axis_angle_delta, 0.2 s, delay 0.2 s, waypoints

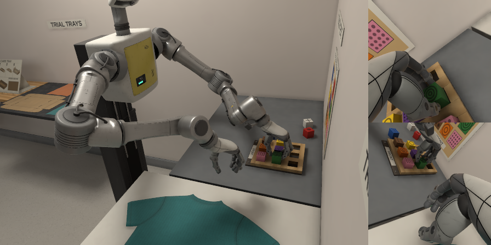R 584 -267 912, -2 0 -100, 76 64 -1, 38, tips 14 24 134, 25 78 136, 7 78 136, -11 79 131. L 733 -31 837, 2 0 -100, -100 1 -2, 31, tips 15 -26 134, 25 -74 135, 6 -74 135, -11 -68 131. Base. Camera 831 -1017 1528, -41 78 -47, 91 41 -11

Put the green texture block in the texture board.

right position: 0.0 0.1 0.0; rotation: -0.13 -0.99 -0.02 0.5; gripper: 3.9; thumb: 0.0 0.0 0.0; index: -0.1 0.0 0.0; middle: 0.0 0.1 0.0; ring: 0.0 0.0 0.0
left position: 0.0 0.0 -0.9; gripper: 1.7; thumb: -0.1 -1.3 -0.3; index: -0.1 0.8 -0.2; middle: 0.0 0.7 -0.2; ring: 0.0 0.0 0.0
base: 0.1 0.0 0.0
